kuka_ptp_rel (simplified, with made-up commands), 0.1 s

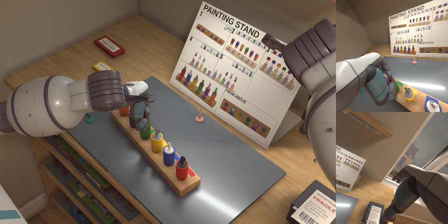R joints 105 55 -92 115 54 -74 72, 705 -207 400, 12 1 -99, 99 -10 12, 119, tips 21 -14 152, 30 130 154, 6 130 155. L joints 21 37 -29 125 3 -97 83, 575 239 111, 17 -13 -98, -72 -70 -3, 8, tips 24 -37 133, 26 -75 136, 8 -54 87. Torso joints 561. Camera 55 -473 997, 46 55 -70, 76 -64 0

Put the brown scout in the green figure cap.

L: PTP_REL {A1 0.07, A2 -0.06, A3 -0.17, A4 -0.04, A5 -0.31, A6 -0.11, A7 0.01}
L: GRIP(4.2)
